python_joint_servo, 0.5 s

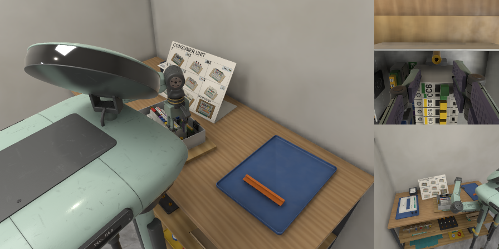R joints -96 105 62 129 61 101 67, 511 146 115, 0 0 -100, -96 29 0, 44. Torso joints 570. Base. Camera -88 -453 829, 57 53 -63, 65 -76 -4
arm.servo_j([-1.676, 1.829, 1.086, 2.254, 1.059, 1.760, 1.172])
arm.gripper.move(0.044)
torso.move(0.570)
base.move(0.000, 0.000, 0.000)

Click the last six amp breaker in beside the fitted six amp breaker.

arm.servo_j([-1.677, 1.809, 1.117, 2.278, 1.092, 1.742, 1.166])
arm.gripper.move(0.035)
